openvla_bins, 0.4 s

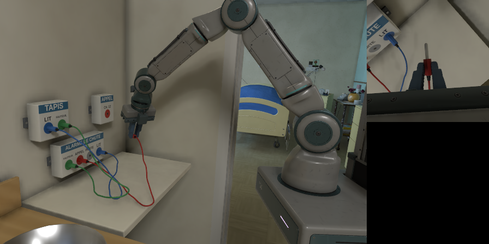R -185 45 991, -28 81 52, 83 -8 56, 13. Base. Camera 408, 5 -98 -20

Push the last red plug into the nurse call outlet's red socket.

118 97 138 131 71 115 0 128 128 128
